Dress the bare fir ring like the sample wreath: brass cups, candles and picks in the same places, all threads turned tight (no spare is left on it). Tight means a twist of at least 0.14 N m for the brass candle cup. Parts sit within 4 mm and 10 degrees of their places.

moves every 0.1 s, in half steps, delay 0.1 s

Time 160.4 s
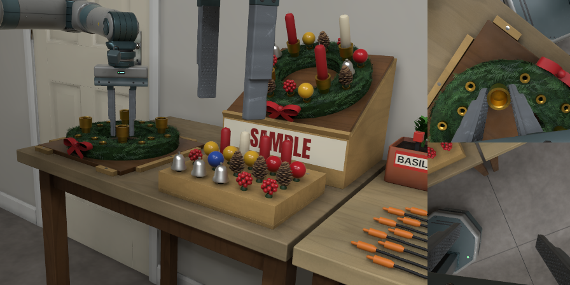C516 R507527384500600500539500408128e462442313 L446575526500600500400500501035e395500593

L498500499500650500500e500492500
L498500499500654500500
L498500499500654500500
L498500499500656500500e503494499
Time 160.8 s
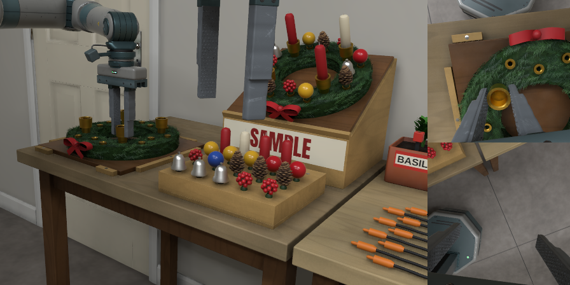C516 R507527384500600500539500408128e462443313 L446575526500600500423500564035e395500593

L498500499500656500500
L498500499500656500500
L498500499500654500500e499498502
L498500499498654499500
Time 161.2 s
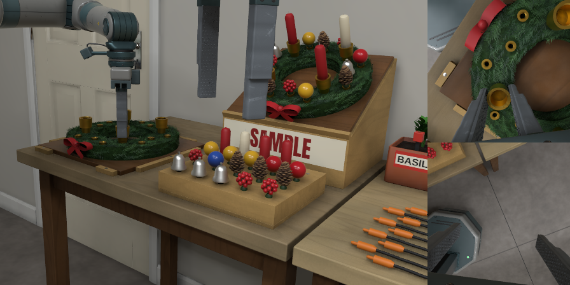C516 R507527384500600500539500408128e462443313 L446575526500600500494500600035e395499593

L498500499498654499500e501490498
L498500499500656500500
L498500499500656500500
L498500499500656500500
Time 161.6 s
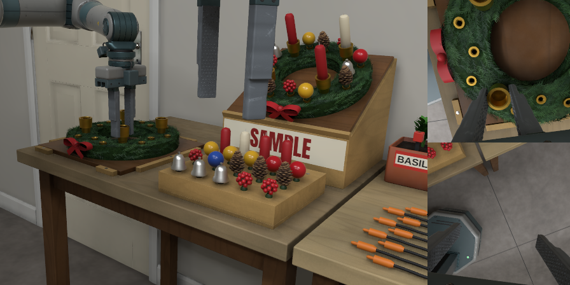C516 R507527384500600500539500408128e462443313 L446575526500600500568500573035e395498593

L498500499500654500500e503498499
Re504506502 L498500499500654500500
L498500499500654500500
L498500499500656500500e503498499
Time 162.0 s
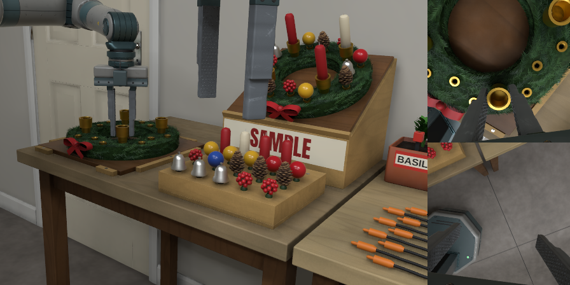C516 R507527384500600500539500408128e462443313 L446575526500600500600500491035e395497593

L498500499500656500500
L498500499500656500500e506490496
L498500499500656500500
L498500499500656500500
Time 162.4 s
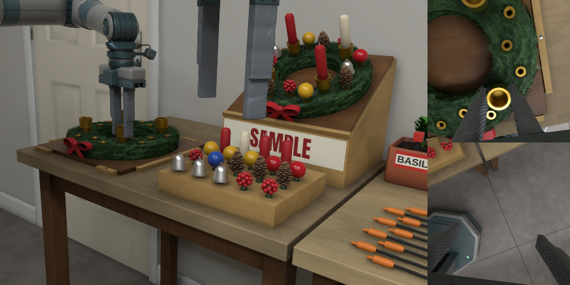C516 R507527384500600500539500408128e462443313 L446575526500600500561500421035e395496593

L498500499500654500500
L498500499500654500500e503496499
L498500499500654500500
L498500499500648500500
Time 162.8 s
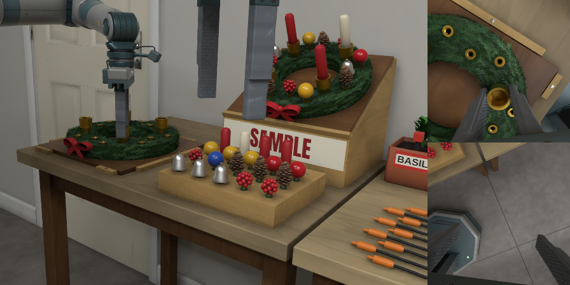C516 R507527384500600500539500408128e462443313 L446575526500600500485500401035e395496593

L498500499500610500500
L498500499500566500500
hold
hold
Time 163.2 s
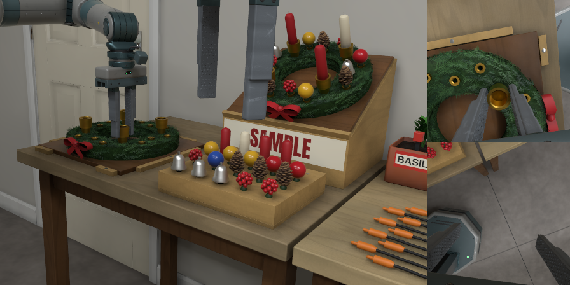C516 R507527384500600500539500408128e462443313 L446575526500600500435500424035e395496593

hold
hold
L498500499500500500511
hold
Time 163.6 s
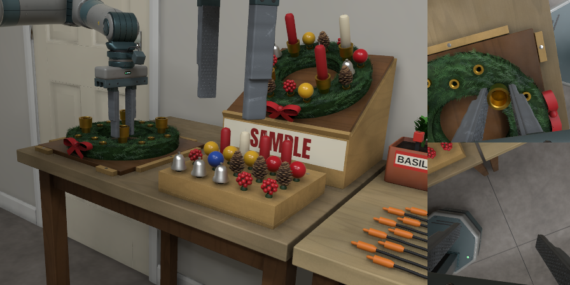C516 R507527384500600500539500408128e462443313 L446575526500600500433500426035e395496593

hold
hold
L497498501500494500500
L497498501500456500500e503494497
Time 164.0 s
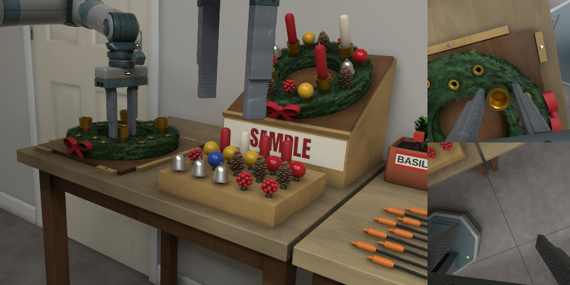C516 R507527384500600500539500408128e462443313 L446576526500600500433500426046e396496593

L497498501500412500500
L497498501500374500500
L498500499500356500500
L498500499500348500500e500506500
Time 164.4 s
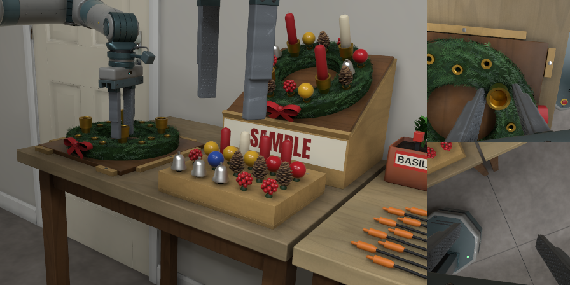C516 R507527384500600500539500408128e462443313 L446576526500600500470500405046e395496593

L498500499500346500500
L498498499500346500500
L498498499500346500500e500502500
L497498501500346500500
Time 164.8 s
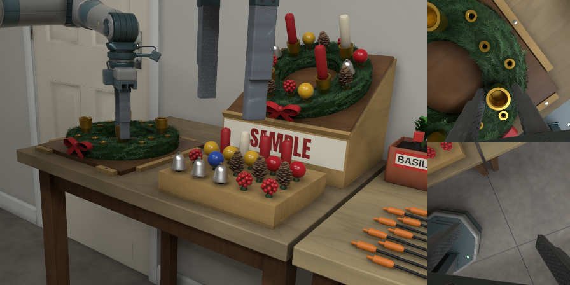C516 R507527384500600500539500408128e462444313 L446576526500600500557500418046e395497593

L497498501500344500500
L497498501500344500500e500502500
L498498499500344500500
L498500499500346500500
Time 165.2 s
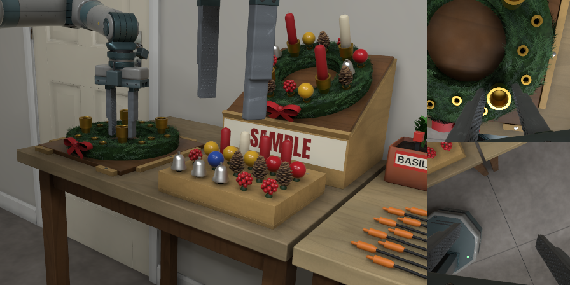C516 R507527384500600500539500408128e462443313 L446575526500600500599500485046e395497593

L498500499500346500500e500506500
L498500499500346500500
L498498499500344500500
L498498499500344500500e500504500
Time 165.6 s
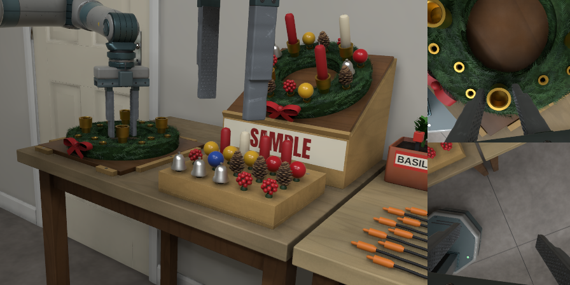C516 R507528384500600500539500408128e462443313 L446576526500600500585500553046e395498593

L498498499500344500500
L499498502500346500500
L499498502500346500500e500502500
L499498502500346500500
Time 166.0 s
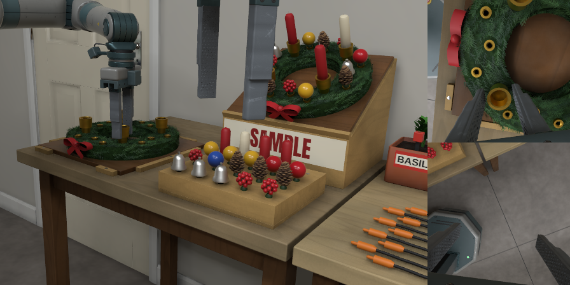C516 R507527384500600500539500408128e462444313 L446576526500600499519501598046e395499593

L498500499502344501500
L498500499502344501500e505506498
L498500499502346501500
L497498501501346498500
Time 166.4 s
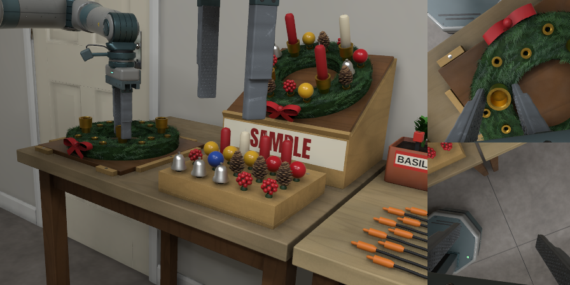C516 R507528384500600500539500408128e462443313 L446576526500600500434500575046e395500593

L498498499501346498500e499504502
L498498499500344500500
L498498499500352500500
L498498499500390500500
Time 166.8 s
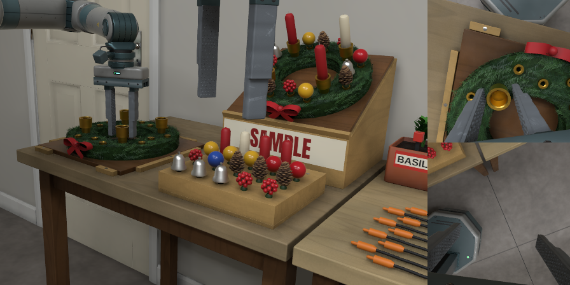C516 R507527384500600500539500408128e462443313 L446576526500600500400500504046e395501593

L498500499500434500500
hold
L497500501500490500460
L497498501500498500460
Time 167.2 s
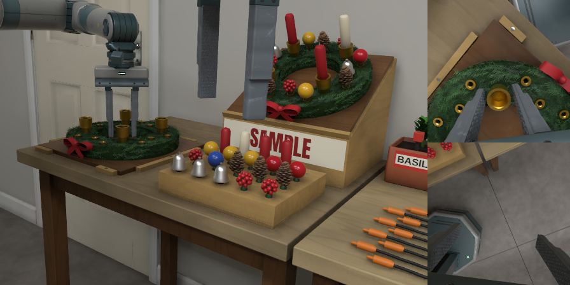C516 R507527384500600500539500408128e462443313 L446576526500600500403500476046e395501593

L497498501500500500460e503492499
L497498501500500500490
L497498501500508500490
L497498501500542500490
